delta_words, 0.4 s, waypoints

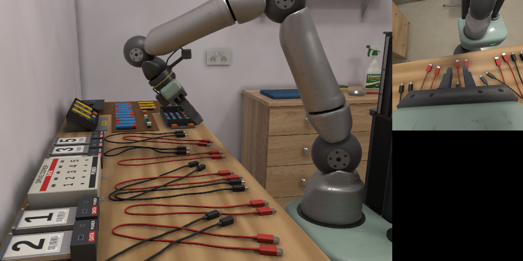R 3 233 1031, 64 76 8, 12 0 -99, 25. Camera 335, 0 25 97, 100 0 0

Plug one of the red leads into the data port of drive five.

R right 10 down 54 away 2 tipright 1
